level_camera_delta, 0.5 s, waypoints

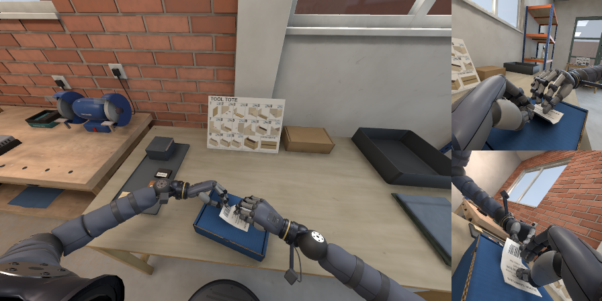R 49 513 230, -67 61 42, -52 -79 32, 18, tips 14 27 126, 21 60 125, 4 60 125, -13 60 121, -27 63 109. L -5 505 258, 72 55 -43, -69 48 -55, 0, tips 15 -43 123, 20 -52 125, 4 -51 124, -13 -48 122, -28 -49 109. Base. Head 11 43. Camera 616, 0 68 73, 100 0 0

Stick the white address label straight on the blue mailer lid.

R499516501500500500499t502501500i500500500m500500500r500501500l500500500 L505503498500500500501t504491497i499511495m500500501r500500500l500500500 B500500500
